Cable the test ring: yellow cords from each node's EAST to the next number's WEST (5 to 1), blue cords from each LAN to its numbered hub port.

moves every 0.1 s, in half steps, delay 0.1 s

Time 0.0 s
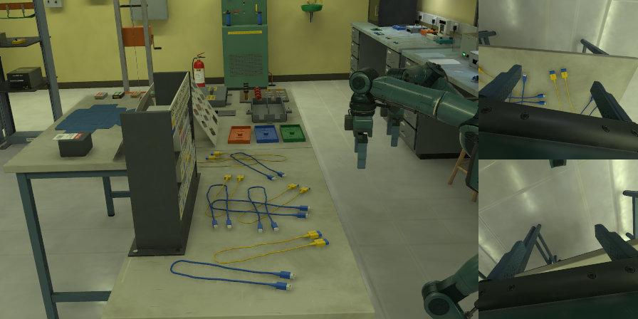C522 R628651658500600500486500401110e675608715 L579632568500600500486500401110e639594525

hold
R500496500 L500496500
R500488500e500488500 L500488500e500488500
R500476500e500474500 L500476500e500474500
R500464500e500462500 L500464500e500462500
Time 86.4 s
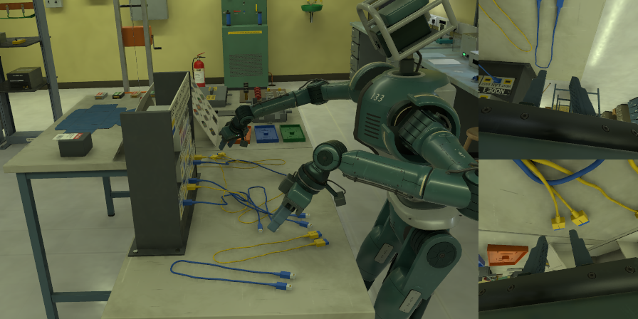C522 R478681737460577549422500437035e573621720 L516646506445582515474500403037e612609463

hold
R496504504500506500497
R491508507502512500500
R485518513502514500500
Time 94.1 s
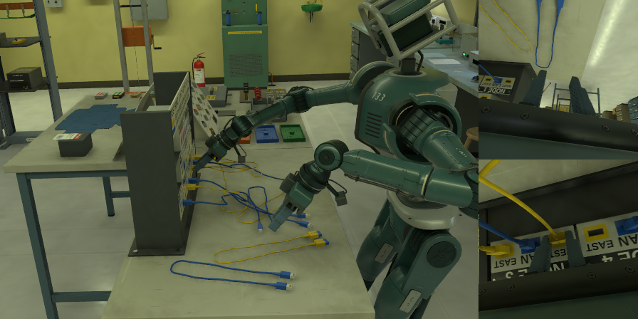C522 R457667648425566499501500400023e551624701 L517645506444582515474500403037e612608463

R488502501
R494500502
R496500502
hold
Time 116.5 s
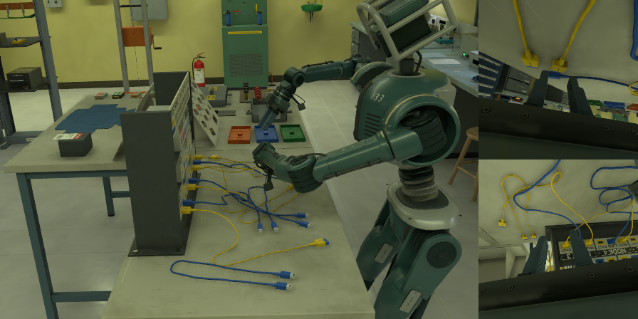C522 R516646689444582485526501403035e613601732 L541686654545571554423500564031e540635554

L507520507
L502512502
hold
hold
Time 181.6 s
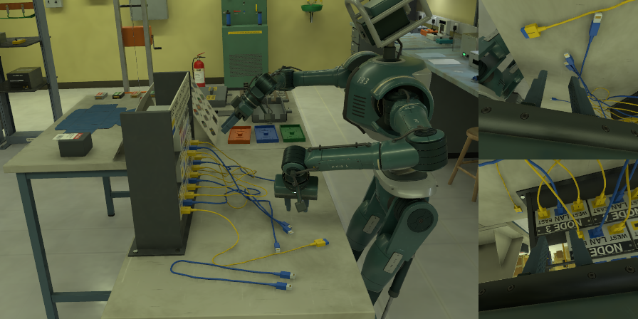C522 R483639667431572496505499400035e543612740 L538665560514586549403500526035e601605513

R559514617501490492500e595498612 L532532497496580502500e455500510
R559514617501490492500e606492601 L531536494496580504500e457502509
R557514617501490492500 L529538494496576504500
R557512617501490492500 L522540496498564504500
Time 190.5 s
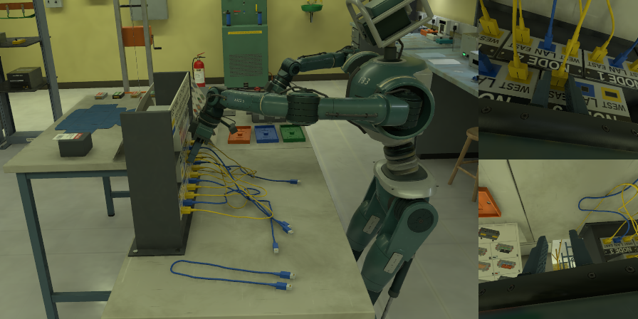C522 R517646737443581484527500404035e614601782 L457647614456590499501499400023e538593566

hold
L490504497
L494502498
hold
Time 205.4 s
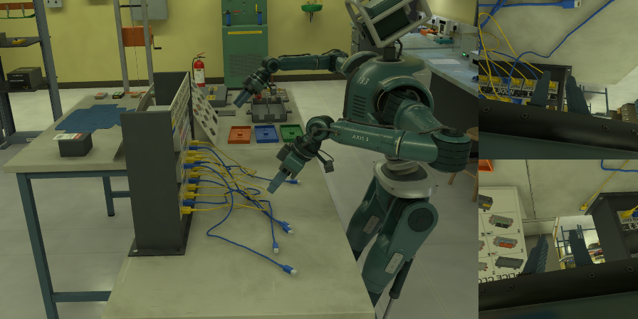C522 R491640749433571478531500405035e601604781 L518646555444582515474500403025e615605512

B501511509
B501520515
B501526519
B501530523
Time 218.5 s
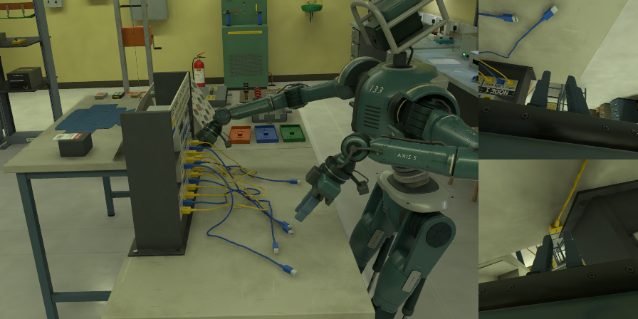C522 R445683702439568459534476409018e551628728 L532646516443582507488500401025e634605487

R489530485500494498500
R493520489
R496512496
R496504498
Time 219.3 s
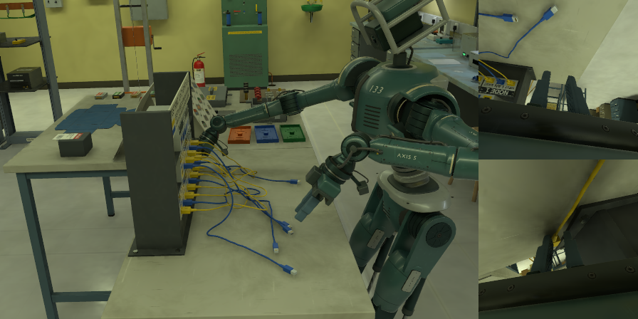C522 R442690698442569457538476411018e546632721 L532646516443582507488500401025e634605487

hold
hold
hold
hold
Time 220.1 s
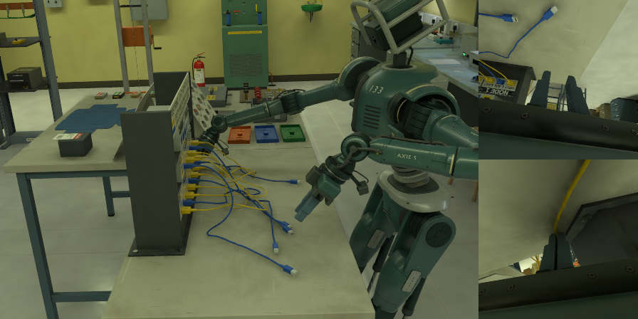C522 R443689700441569458535476410001e548632723 L532647516443582507488500401025e634605487

R537490561500532500500
R546494570500540500500
R552496570500544500500
R553498567498544500500
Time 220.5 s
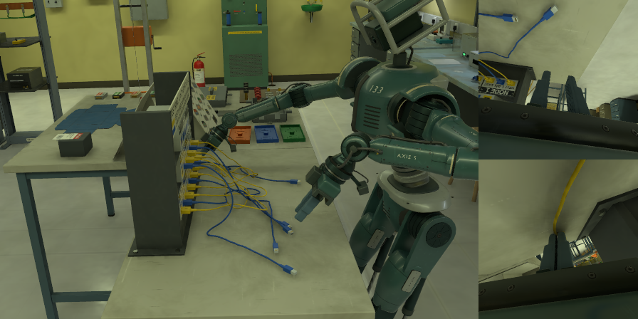C522 R450688712433569473515476404001e558627735 L532646516443582507488500401025e634605487

R553498561498544500500
R556500555498544500500e552496530
R558500551500544500500e556502527
R570500552500550500500e554498524
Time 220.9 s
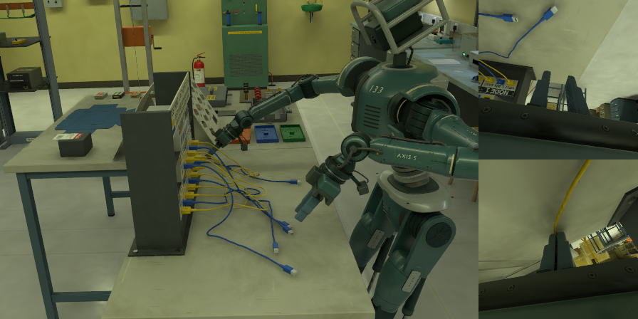C522 R461687725428569494484476404001e569621744 L532647516443582507488500401025e634605487

R582498551500558500500
R587502545500558500500
R581502539500552502500
R570508526500542502500
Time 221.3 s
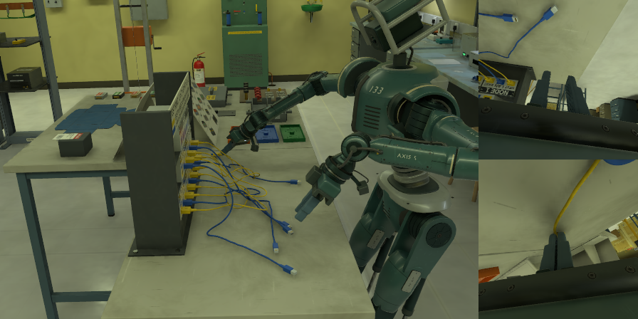C522 R478687736432569522449476418001e580619749 L532646516443582507488500401025e634605487

R557510511500532500500
R540510503500522500500
R526508500500516500521
R514506501
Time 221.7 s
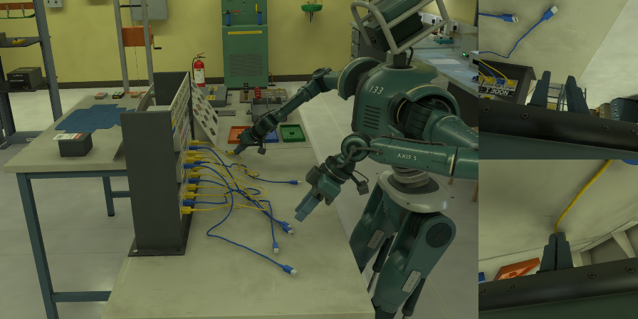C522 R490689739438569538430475433001e583616750 L532646516443582507488500401025e634605487

R506504498
hold
hold
hold
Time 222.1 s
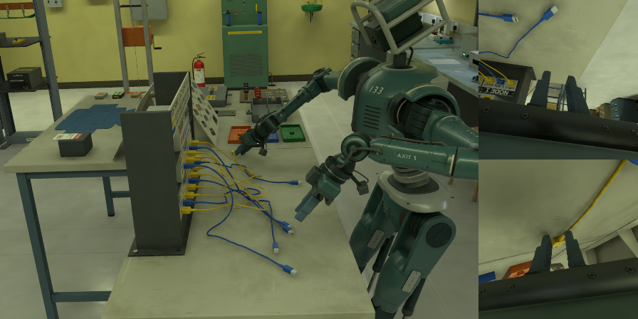C522 R492690739440569541428475435022e583616750 L532646516443582507488500401025e634605487

R498500500500500500513
R498496502502500498500
R500492504504500494500
R500480506509500491500
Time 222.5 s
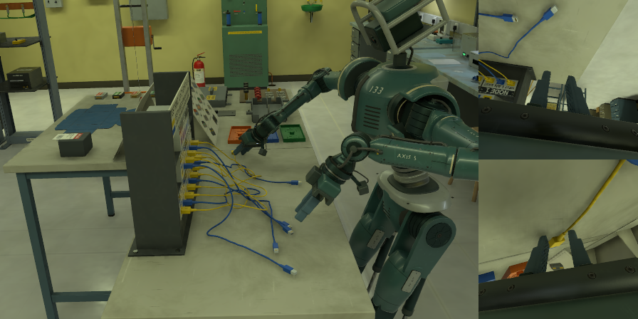C522 R492689740440569541428476435035e583616750 L532646516443582507488500401025e634605487

R497470508513500485500
R495464510516500481500
R495464510516500481500
R497470508513500485500
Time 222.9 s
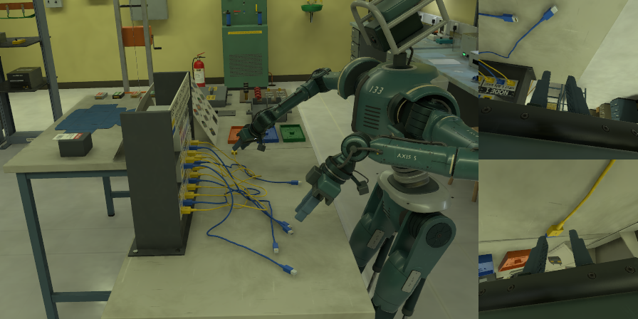C522 R491684741447571547426489433035e581617750 L532646516443582507488500401025e634605487

R498478506509500491500
R500488504504500494500
hold
hold
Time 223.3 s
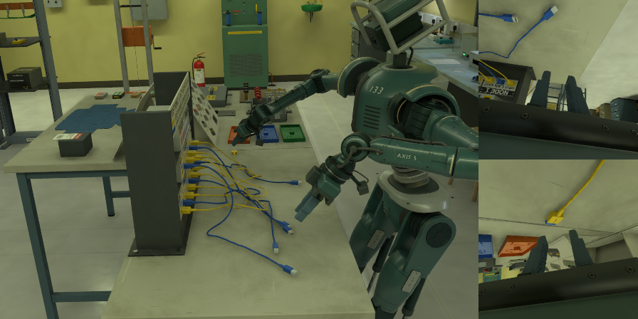C522 R491679742452571552426499433035e580617749 L532646516443582507488500401025e634605487

hold
hold
R498502500500508500500
R496502500500516500500
R494502498500528500500
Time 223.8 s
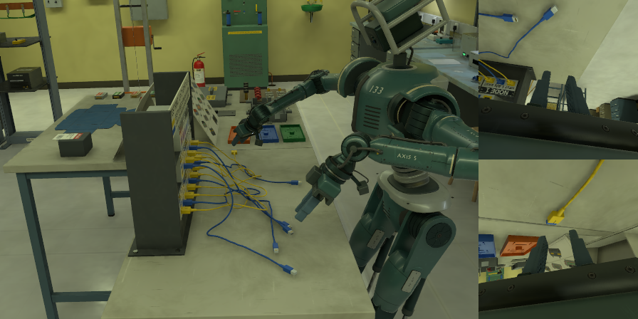C522 R491679742455571554423500436035e579618749 L532646516443582507488500401025e634605487

R492504497500540502500
R490506495502550502500e443546461
R490506495502556500500
R493504493500554500500
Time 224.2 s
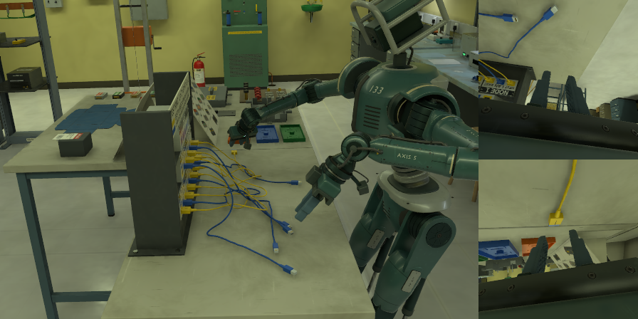C522 R489680742473571565407500462035e571626743 L532646516443582507488500401025e634605487

R495504492500546500500
R497502494500532500500
R496502496500520500500
R498502500502510500500
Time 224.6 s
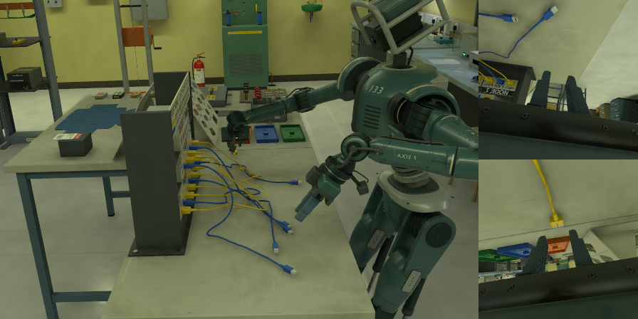C522 R488681741494571570400500491035e560633734 L532647516443582507488500401025e634605487

R500500500
R500500500500500500500
hold
R500500502500500500496
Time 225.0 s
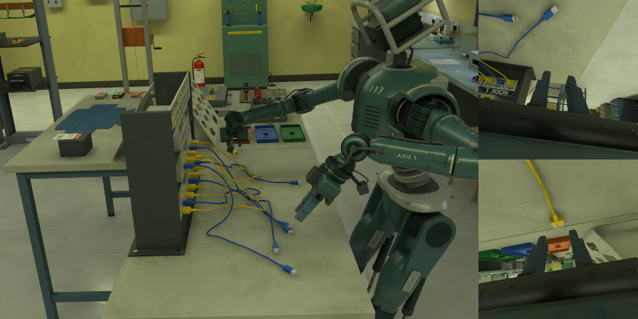C522 R488681740496571571400500494035e559634732 L532646516443582507488500401025e634605487

R500506506
R499512514
R498524524
R500532530
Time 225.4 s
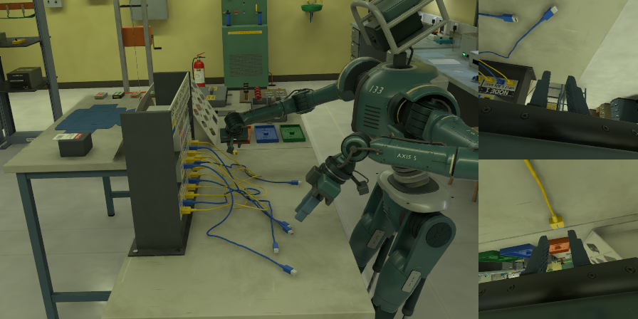C522 R488683742496571571400500494031e559634732 L532646516443582507488500401025e634605487

R500534526498498502500
R499530518
R499520510
R500512502
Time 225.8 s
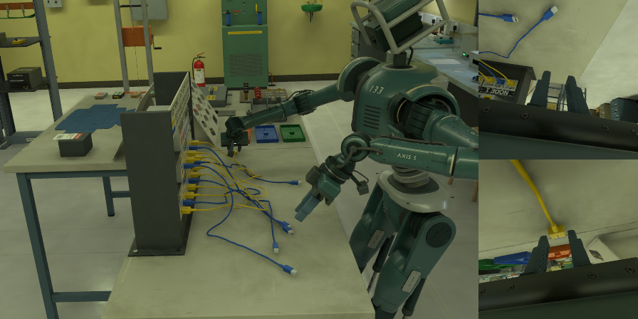C522 R487689747495571570400499494031e560635732 L532646516443582507488500401025e634605487

hold
R500502500
R500502500500500500469
hold
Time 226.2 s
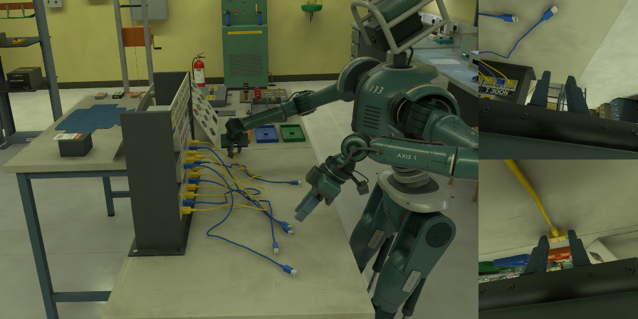C522 R487691748495571570400499493031e560636732 L532646516443582507488500401025e634605487

hold
hold
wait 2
R506494498
R514488497500498498500
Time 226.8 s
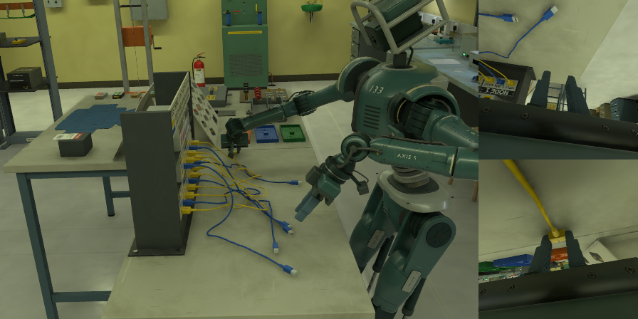C522 R487691747495571570400499493023e560636732 L532646516443582507488500401025e634605487

R529480492500494498500
R545474486500486500500
R568474481500476500500
R584476477500464498500
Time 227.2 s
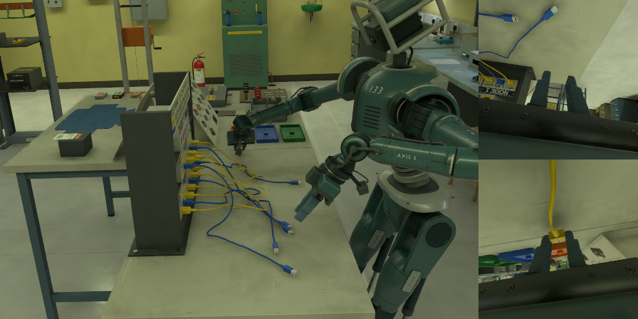C522 R495686745490571570401499486023e566633737 L532647516443582507488500401025e634605487

R589476469500454498500
R581472462500450498500
R556456454498450498500
R524436446498450498500
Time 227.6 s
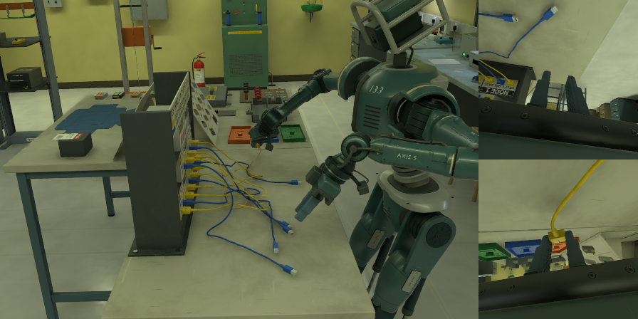C522 R512680739468571563411500454023e582617750 L532646516443582507488500401025e634605487

R493414441500454500500
R473402440500456500500
R463398437500458500500
R462402431498460500500
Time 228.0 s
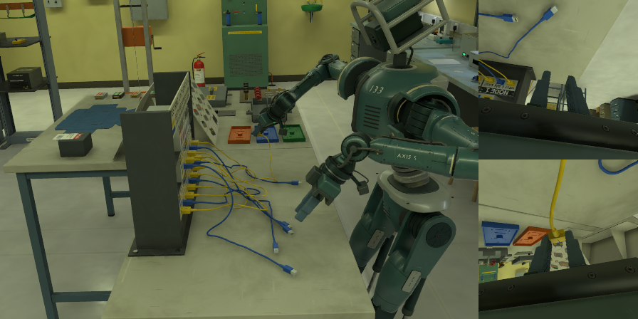C522 R511661726449571548432501427023e588603753 L532646516443582507488500401025e634605487

R462418421500464500500
R463438409500470500500
R464464397500476500500e418580471
R467484385500480500500e398590450
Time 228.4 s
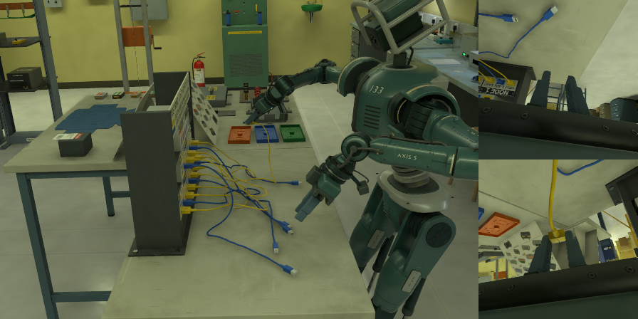C522 R503645708439571534451500413023e583608751 L532646516443582507488500401025e634605487

R468492377500484500500e387588431
R470500375500486500500e390576417
R468500375500484500500e399556407
R468500373500484500500e409540404
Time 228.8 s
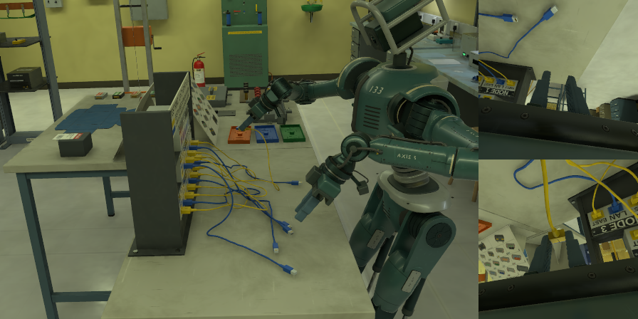C522 R497644682435571527462501407023e561626737 L532647516443582507488500401025e634605487

R470498373500484500500e418528399
R470498373500486500500e428518402
R470500373498486500500
R470500375498484500500
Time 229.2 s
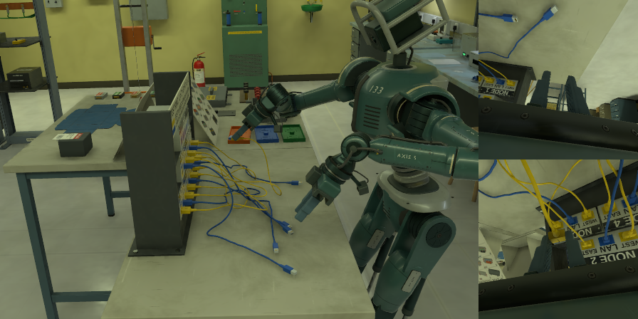C522 R491644655433572520473501404023e543633716 L532646516443582507488500401025e634605487

R470498375500484502500
R470498375500484502500
R470498373498484500500e470486403
R470498375498484500500e476480406
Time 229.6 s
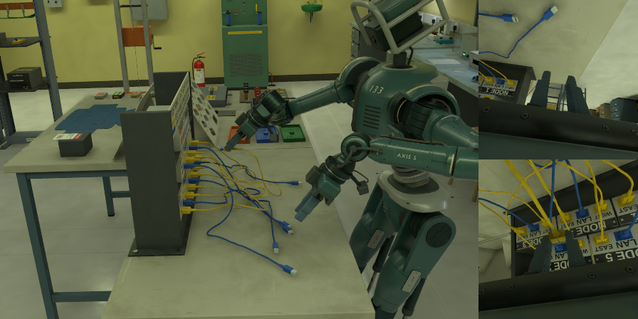C522 R485643629431571512483501401023e534633694 L532646516443582507488500401025e634605487

R470498375498484500500e482478404
R470500377498484500500
R467500387498486500500
R462502403498488500500
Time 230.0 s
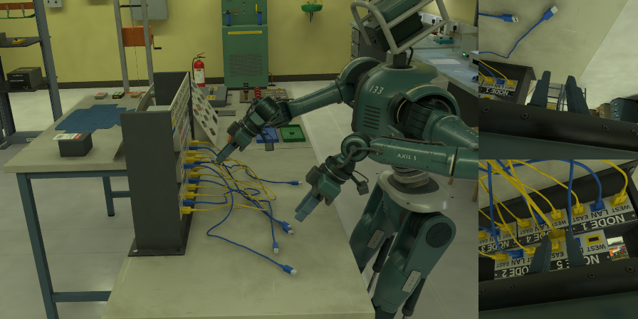C522 R479643602431572505494501400023e530628672 L532647516443582507488500401025e634605487

R454506430498490502500
R445510455498494502500
R445512481
R450510496498498500500
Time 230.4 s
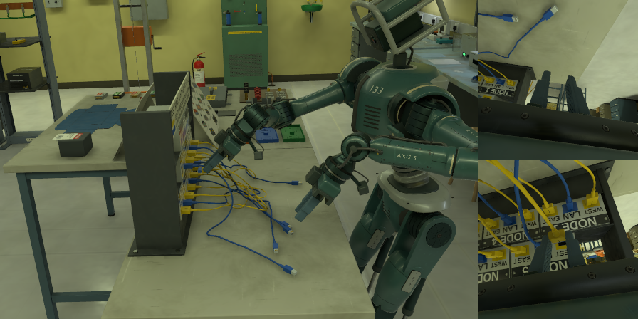C522 R470644588430572501500501400023e531625658 L532646516443582507488500401025e634605487

R462508503
R476504502
R488502501500500500500
hold
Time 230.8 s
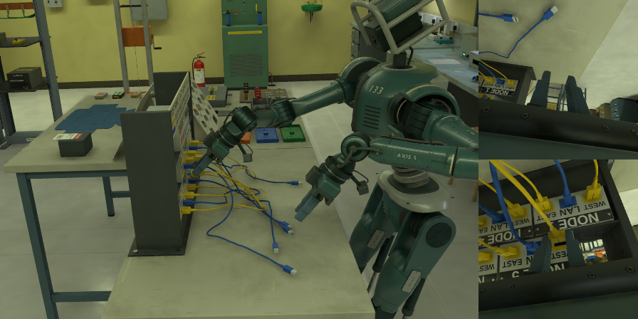C522 R463646588430572500500500400023e531623656 L532646516443582507488500401025e634605487

hold
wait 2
R500502502
hold
hold
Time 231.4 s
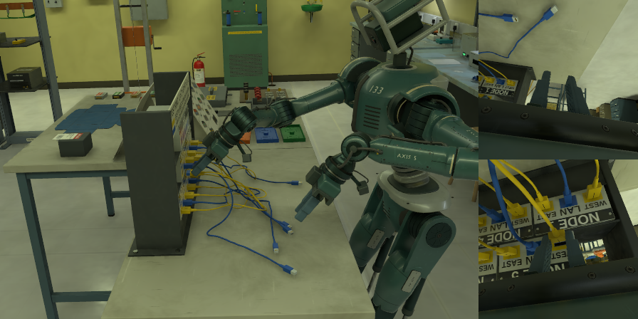C522 R463646588430572500500500400023e531623655 L532646516443582507488500401025e634605487

hold
R496498502
R490496503498500502500
R488496503
R490500501
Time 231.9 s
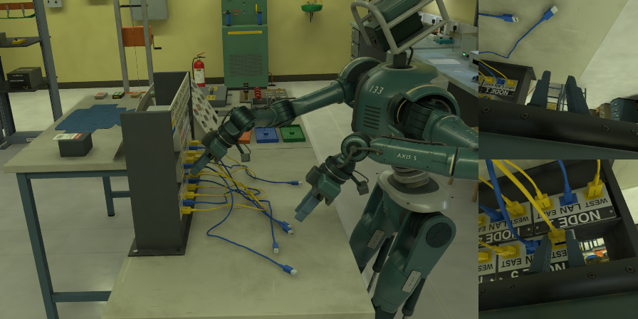C522 R461645589430571499500499400023e531623656 L532646516443582507488500401025e634605487

R490500499
R488500499
R484500501
R482502501
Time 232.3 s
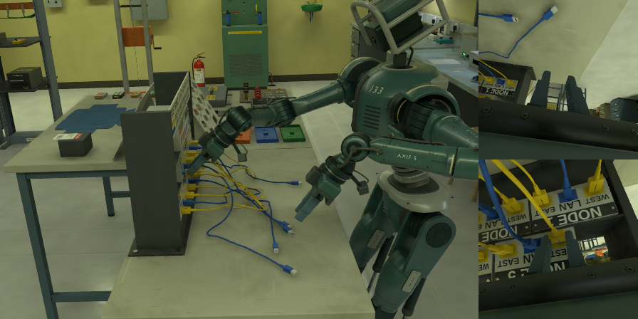C522 R459645589430571499500499400023e531622655 L532646516443582507488500401025e634605487

R476504502
R474504502
R474506504
R472506504
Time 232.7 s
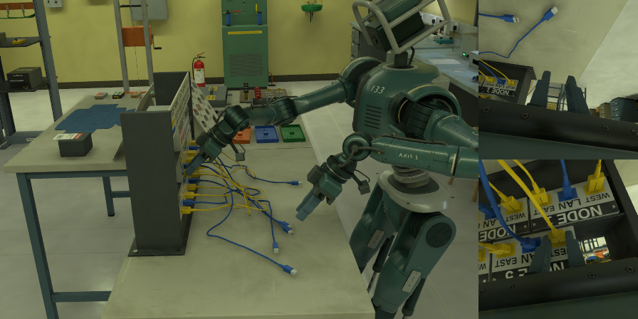C522 R458645589431572499500499400023e531621653 L533646516443582507488500401025e634605487

hold
hold
R488504503e497496508
R494502503500500504500
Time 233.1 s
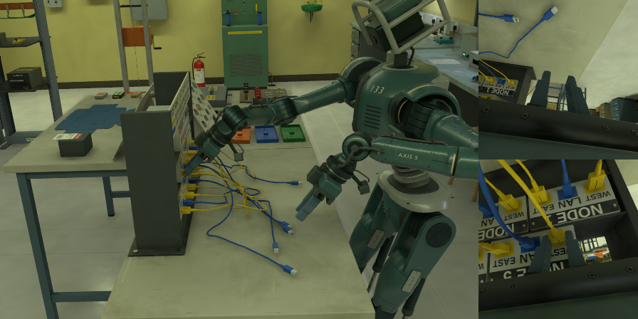C522 R457645589431572499501499400023e531620653 L533646516443582507488500401025e634605487

R496502502
hold
hold
R498500502
R502500500500500502512
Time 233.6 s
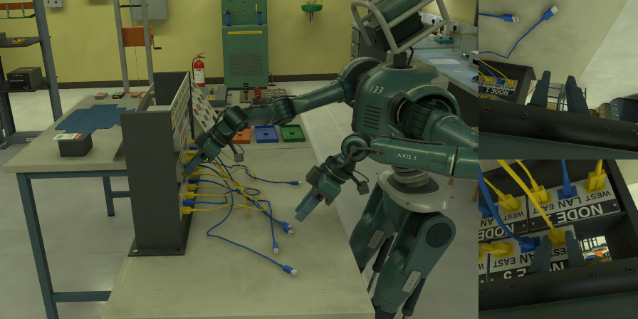C522 R457645589430571499501499400023e531620654 L532646516443582507488500401025e634605487

hold
R502498500500500500500
hold
hold
